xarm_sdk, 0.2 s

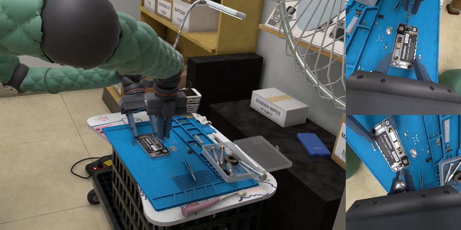R 774 2 73, 0 1 -100, 99 13 0, 10. L 729 104 24, 22 -64 -74, -94 -33 0, 57. Base. Camera 645 -1005 618, 14 89 -43, 99 -12 6
right.set_servo_cartesian([774.5, 1.6, 73.1, -180.0, -0.4, 97.7])
right.set_gripper_position(74)
left.set_servo_cartesian([728.7, 104.5, 24.1, 179.7, -42.4, -70.2])
left.set_gripper_position(437)
base.move(0.0, 0.0, 0.0)

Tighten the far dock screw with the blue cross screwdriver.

right.set_servo_cartesian([773.7, 1.4, 73.8, -180.2, 0.1, 124.7])
right.set_gripper_position(2)
left.set_servo_cartesian([728.7, 104.3, 21.7, 179.9, -42.1, -70.4])
left.set_gripper_position(438)
